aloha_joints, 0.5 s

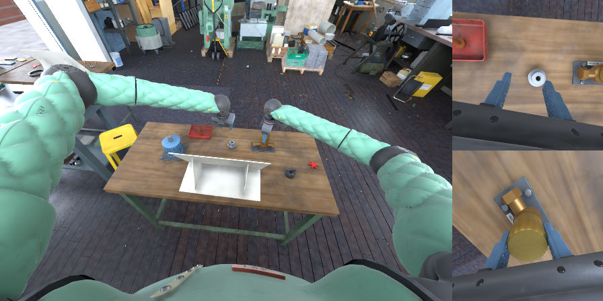R joints 55 42 -67 88 -116 87 -21, 836 -274 940, 0 0 -100, -88 47 0, 52. L joints 89 22 -112 92 -112 55 61, 858 -37 1014, 34 -12 -93, -34 -94 0, 52. Torso joints 880. Head -3 49. Camera 146 -7 1635, 65 -3 -76, -5 -100 0
[1.556, 0.384, -1.955, 1.603, -1.956, 0.965, 1.057, 0.48, 0.965, 0.729, -1.175, 1.535, -2.017, 1.515, -0.359, 0.47, 0.880, -0.046, 0.850]

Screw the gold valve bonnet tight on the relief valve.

[1.555, 0.383, -1.956, 1.602, -1.956, 0.965, 1.057, 0.48, 0.902, 0.706, -1.077, 1.531, -2.069, 1.562, 0.386, 0.39, 0.880, -0.046, 0.849]
